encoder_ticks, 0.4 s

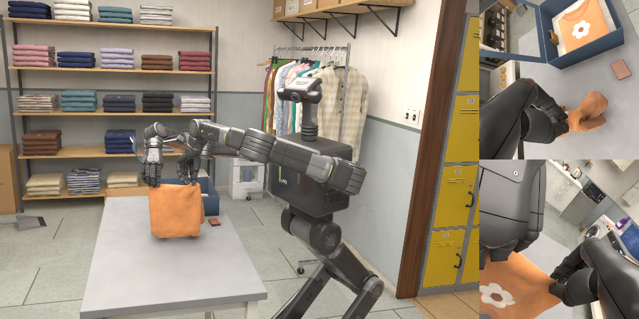R joints 75 61 -52 89 114 -73 -40, 506 -267 229, 7 22 -97, 40 88 24, 1, tips 14 35 125, 19 52 126, 4 50 127, -13 47 122, -28 49 109. L joints 114 -15 -93 70 106 -68 -2, 379 -228 229, 8 29 -95, -9 96 28, 0, tips 14 -37 126, 19 -52 126, 4 -52 125, -12 -47 122, -27 -49 109. Torso joints 274. Base. Camera 982 1107 713, -50 -83 -26, -86 51 4
2896,2739,1459,3064,3341,1216,1591,1,14,35,125,19,52,126,4,50,127,-13,47,122,-28,49,109,3346,1879,994,2843,3258,1270,2022,0,14,-37,126,19,-52,126,4,-52,125,-12,-47,122,-27,-49,109,274,0,0,2048

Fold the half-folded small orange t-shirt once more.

2874,2716,1442,3076,3306,1248,1603,0,18,67,111,19,33,118,5,39,121,-13,47,122,-28,49,109,3305,1932,982,2915,3221,1307,2035,0,18,-70,110,20,-33,118,5,-43,121,-12,-47,122,-27,-49,109,273,0,0,2048
